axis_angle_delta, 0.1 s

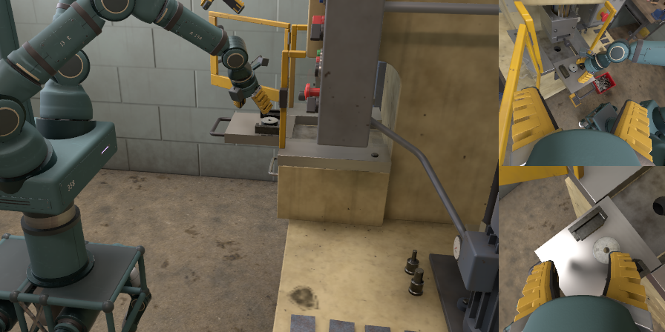R 590 235 968, 22 39 -89, 88 -47 1, 66. L 479 397 1212, 46 -59 -66, -64 -74 20, 87. Camera 784 -1152 1485, -13 88 -45, 99 15 0

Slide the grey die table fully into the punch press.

right position: -5.1 -0.2 -0.3; rotation: -0.11 0.02 -0.99 7.1; gripper: 2.6
left position: 0.0 0.0 0.0; gripper: 8.7
